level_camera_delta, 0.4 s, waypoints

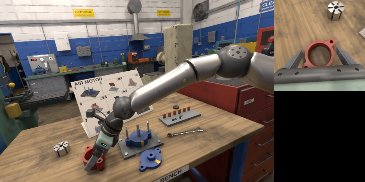R -200 345 374, -63 78 -3, -4 0 100, 97. Base. Camera 377, -3 29 96, 99 11 0

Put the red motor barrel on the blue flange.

R500499500500501500470
